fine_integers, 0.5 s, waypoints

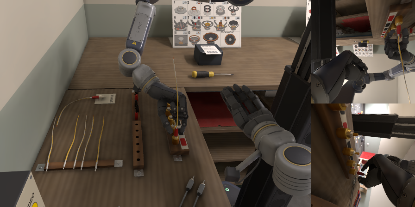R 319 47 66, -3 79 -61, -100 -4 0, 8, tips 14 30 124, 15 64 125, 7 43 70, -10 41 63, -22 40 57. L 207 79 196, 34 -82 46, 48 57 66, 0, tips 15 -41 123, 22 -51 126, 4 -50 125, -12 -51 122, -27 -53 109. Base. Camera 466 542 493, -14 -82 -56, -99 15 3
31881,4749,6610,-17078,16450,8370,850,1443,3029,12428,1521,6417,12519,688,4340,6987,-988,4126,6289,-2161,3960,5693,20685,7908,19560,9282,5790,-3008,0,1463,-4131,12350,2152,-5088,12575,447,-4972,12463,-1226,-5107,12174,-2742,-5286,10937,0,0,0

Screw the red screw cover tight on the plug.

32135,5108,6540,-25496,6614,12431,828,1450,3010,12432,1507,6396,12512,624,4319,7353,-988,4014,6523,-2147,3941,5838,20691,8019,19545,9283,5788,-3013,0,1472,-4358,12294,2067,-4775,12466,453,-4922,12438,-1227,-5129,12173,-2710,-5298,10930,12,0,-1
